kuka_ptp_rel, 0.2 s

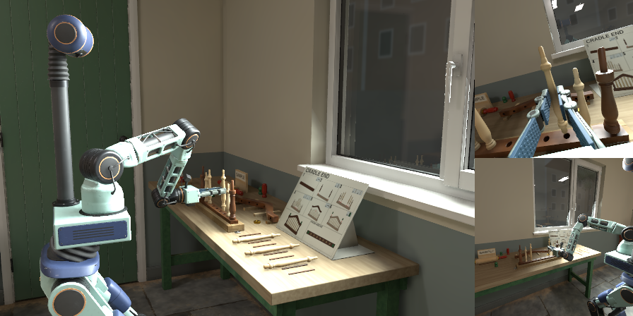R joints -23 73 36 105 24 -101 147, 571 377 154, 100 9 0, 9 -100 0, 17. Torso joints 325. Base. Camera -91 -1441 592, 38 92 -15, 93 -38 0

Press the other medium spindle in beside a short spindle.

PTP_REL {A1 0.02, A2 0.14, A3 -0.14, A4 -0.20, A5 -0.12, A6 0.14, A7 0.08}
GRIP(0.0)
